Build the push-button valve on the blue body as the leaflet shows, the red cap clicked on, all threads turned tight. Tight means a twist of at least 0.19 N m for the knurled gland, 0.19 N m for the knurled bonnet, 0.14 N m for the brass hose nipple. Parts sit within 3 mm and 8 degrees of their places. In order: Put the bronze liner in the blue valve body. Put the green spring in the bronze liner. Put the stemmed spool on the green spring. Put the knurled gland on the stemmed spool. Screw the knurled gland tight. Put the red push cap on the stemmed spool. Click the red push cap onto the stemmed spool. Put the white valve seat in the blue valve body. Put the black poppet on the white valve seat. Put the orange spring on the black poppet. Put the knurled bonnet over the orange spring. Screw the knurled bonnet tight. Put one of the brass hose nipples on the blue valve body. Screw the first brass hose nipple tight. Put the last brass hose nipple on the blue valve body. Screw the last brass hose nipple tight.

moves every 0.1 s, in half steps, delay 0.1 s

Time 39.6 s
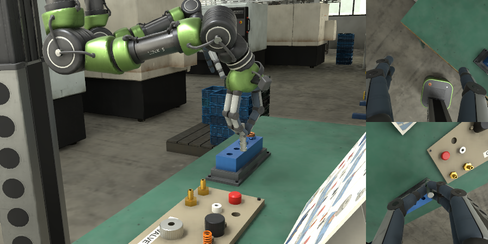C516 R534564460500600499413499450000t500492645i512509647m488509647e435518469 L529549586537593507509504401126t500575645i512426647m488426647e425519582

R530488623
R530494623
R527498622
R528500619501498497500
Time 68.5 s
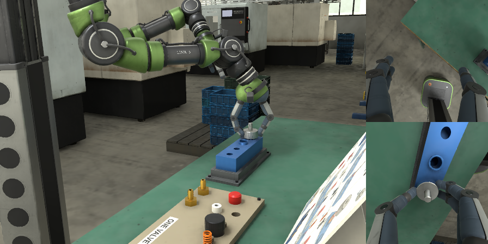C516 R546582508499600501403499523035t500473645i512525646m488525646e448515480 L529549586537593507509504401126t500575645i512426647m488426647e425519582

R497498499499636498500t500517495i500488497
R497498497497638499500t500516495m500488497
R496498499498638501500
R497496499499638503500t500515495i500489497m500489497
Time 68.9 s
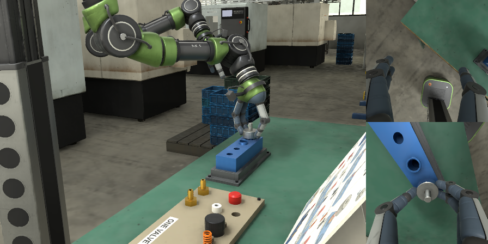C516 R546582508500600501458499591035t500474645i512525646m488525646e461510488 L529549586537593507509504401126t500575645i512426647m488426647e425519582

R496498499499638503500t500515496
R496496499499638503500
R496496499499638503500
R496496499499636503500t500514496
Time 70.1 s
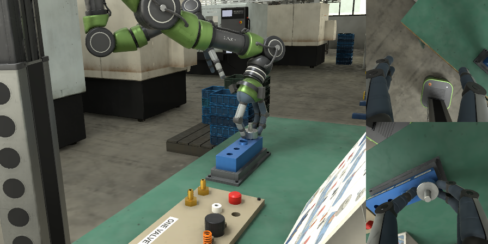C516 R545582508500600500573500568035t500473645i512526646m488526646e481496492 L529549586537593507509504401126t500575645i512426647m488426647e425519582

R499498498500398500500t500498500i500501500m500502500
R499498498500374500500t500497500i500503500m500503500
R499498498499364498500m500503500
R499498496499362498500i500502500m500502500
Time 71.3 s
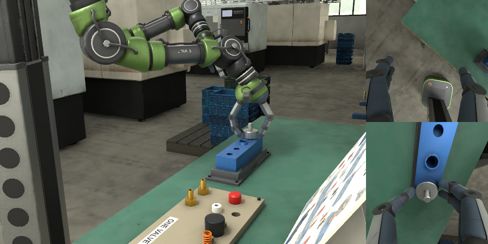C516 R546582508499600500400499507045t500468645i512531646m488530646e448516480 L529549586537593507509504401126t500575645i512426647m488426647e425519582

R501498497501450497500
R499498498501482497500
hold
hold
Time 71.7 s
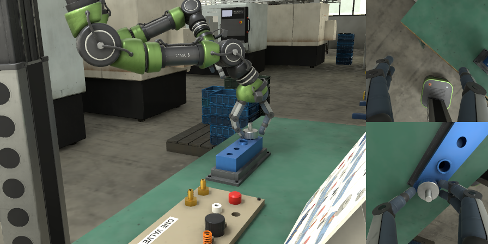C516 R546582508500600501401500485045t500468645i512531646m488530646e447516478 L529549586537593507509504401126t500575645i512426647m488426647e425519582

hold
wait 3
R496500499
hold
hold
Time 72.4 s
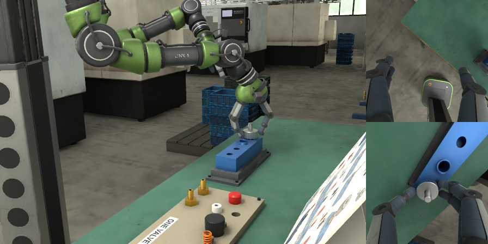C516 R546582508500600501401500485045t500468645i512531646m488530646e446516478 L529549586537593507509504401126t500575645i512426647m488426647e425519582

hold
R500498500t500501500i500499500m500499500
R502498499500502500500t500504500i500496500m500496500
R502496499500512500500
R499498498500526500500t500504500i500495500m500496500
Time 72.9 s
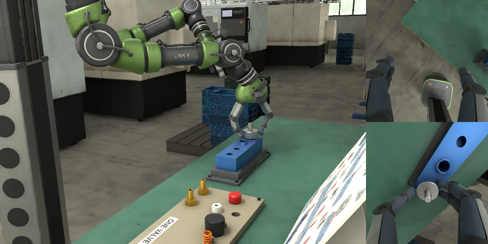C516 R546582508500600501401500487040t500471645i512528646m488528646e447516478 L529549586537593507509504401126t500575645i512426647m488426647e425519582

R497498499498558501500t500506499i500495499m500495499
R497498499498588501500t500517495i500487497m500487497
R497498499498614501500t500526490i500481494m500480494
R499498498500628500500t500524491i500484495m500483495
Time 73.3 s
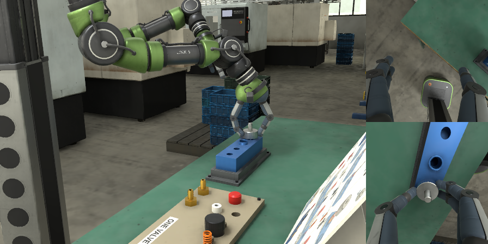C516 R546582508499600500405499531035t500474645i512525646m488526646e450515481 L529549586537593507509504401126t500575645i512426647m488426647e425519582

R497498499500636500500t500522492m500483495
R497498499499638498500t500519494i500486496m500485496
R497498499498638501500t500517495i500488497m500486497
R497496499498638501500t500516495i500489497m500487497
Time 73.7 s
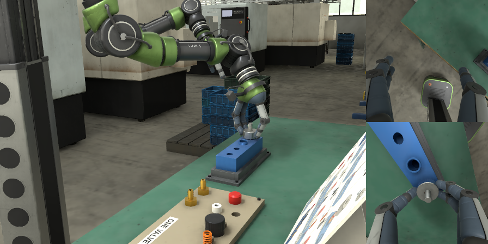C516 R546582508500600501449499586034t500474644i512525646m488526646e457512486 L529549586537593507509504401126t500575645i512426647m488426647e425519582

R497496499499638503500t500515496m500488497
R497498499499638503500t500514496i500490498
R497498499499638503500m500489497
R497496499499636503500t500513497
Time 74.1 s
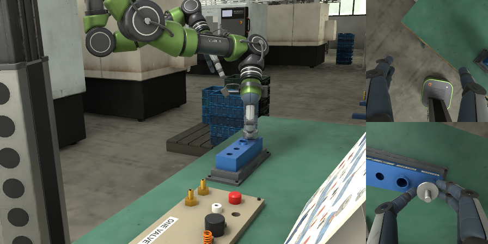C516 R545582508501600501539499592035t500474645i512525646m488526646e475501492 L529549586537593507509504401126t500575645i512426647m488426647e425519582

R497496499499606503500i500491498
R497496499501560502500m500490498
Rt500512497i500492498
Rt500511497m500491498
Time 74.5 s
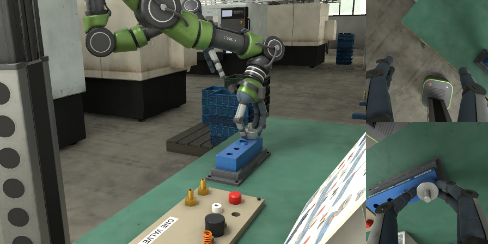C516 R545582508500600499576500564035t500474645i512525646m488526646e482496492 L529549586537593507509504401126t500575645i512426647m488426647e425519582

Rt500510497i500493498m500492498
Rt500509498i500494499m500493499
R497498499503492501500t500504499i500497499m500497499
R497498499503482501500t500499500i500500501m500501500
R499498498502448499500t500498500i500501500m500502500
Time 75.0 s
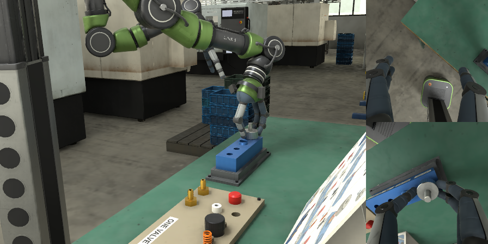C516 R545582508500600500575500566036t500473645i512526646m488527647e482496492 L529549586537593507509504401126t500575645i512426647m488426647e425519582

R499498498500410500500t500497500i500503500m500503500
R499498498500378500500t500497500i500503499m500503500
R497498499500366500500
R497498499499362498500i500502500m500502500
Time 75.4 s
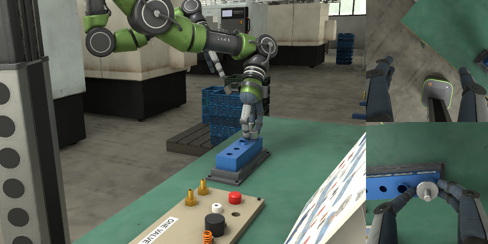C516 R546582508500600501530499595043t500470645i512529646m488530647e473503492 L529549586537593507509504401126t500575645i512426647m488426647e425519582

R497500499499362498500t500499500
R497500499499362498500
R497500499499364498500t500499500
R497498499501364497500
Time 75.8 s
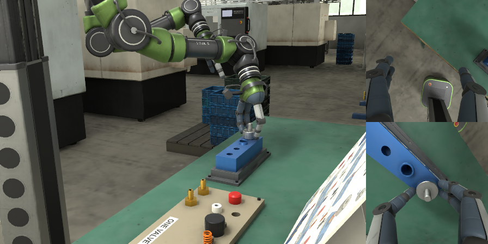C516 R546582508499600501449499586045t500469645i512530646m488531647e458511487 L529549586537593507509504401126t500575645i512426647m488426647e425519582

R499498498502364499500
R499498498501368497500
R500500500501374497500
R500500500501396496500
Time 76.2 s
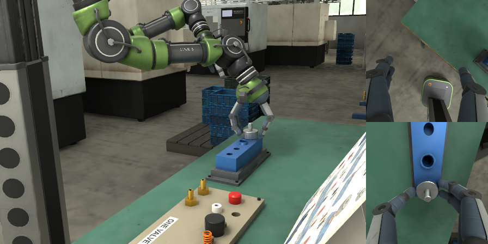C516 R546582508499600500405499531045t500468645i512530646m488531647e450515481 L529549586537593507509504401126t500575645i512426647m488426647e425519582

R500498500501436497500
hold
R499498498
hold
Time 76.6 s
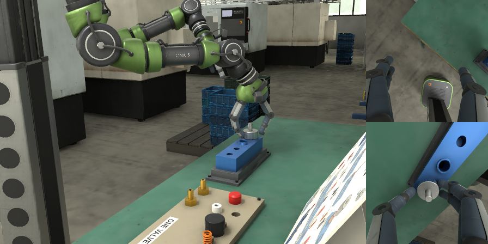C516 R546582508500600500401500485045t500468645i512530646m488531647e447516479 L529549586537593507509504401126t500575645i512426647m488426647e425519582

hold
R496500499t500505500i500495500m500495500
R496500499500504500500
R495500498500512500500m500495500
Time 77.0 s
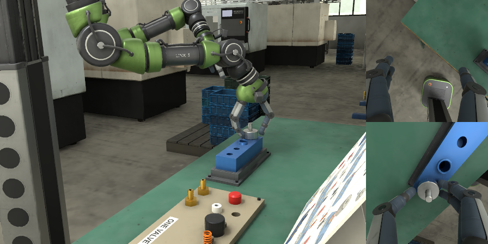C516 R546582508500600501401500485040t500471645i512528647m488528647e447516478 L529549586537593507509504401126t500575645i512426647m488426647e425519582

R497498499500526500500i500498499m500498499
R497498499500556500500t500511497i500491498m500491498
R497498499500588500500t500521492i500485495m500484495
R497498497498614501500t500522491i500484495m500484495
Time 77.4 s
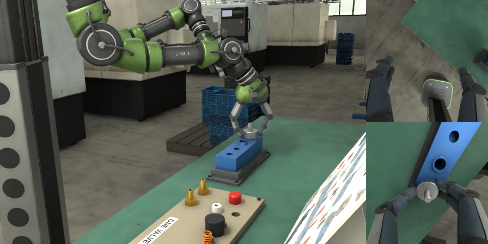C516 R546582508499600501401499514035t500473645i512525646m488525646e448515480 L529549586537593507509504401126t500575645i512426647m488426647e425519582

R497498497498628501500t500520493i500486496m500486496 L497498499
R497498497498636501500t500520493i500485496m500485496
R497498497497638499500
R497498497497638499500t500516495i500488497m500488497
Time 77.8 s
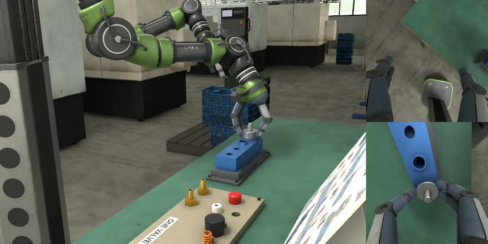C516 R546582508499600501433499574034t500474644i512525646m488525646e454513484 L529549586537593507509504401126t500575645i512426647m488426647e425519582

R497498497498638501500t500513497i500490498m500490498
R495498498498638501500
R496498499499638503500
R496498499499636503500m500490498
